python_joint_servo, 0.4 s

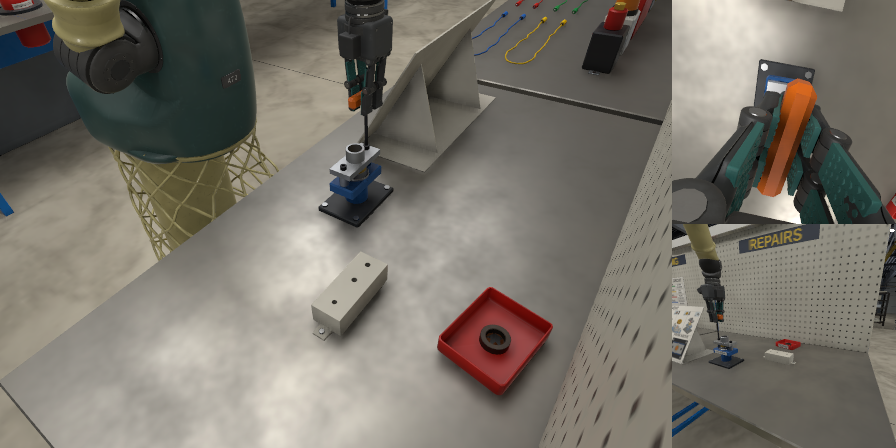R joints 159 3 25 116 -15 -47 131, 605 -36 1076, -1 1 -100, 99 -14 -1, 16. Torso joints 585. Base. Camera 1014 -677 1458, -46 58 -67, 82 57 -6
arm.servo_j([2.777, 0.060, 0.438, 2.024, -0.265, -0.827, 2.286])
arm.gripper.move(0.016)
torso.move(0.585)
base.move(0.000, 0.000, 0.000)

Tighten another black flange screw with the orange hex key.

arm.servo_j([2.843, -0.118, 0.313, 2.025, 0.017, -0.805, 2.787])
arm.gripper.move(0.000)
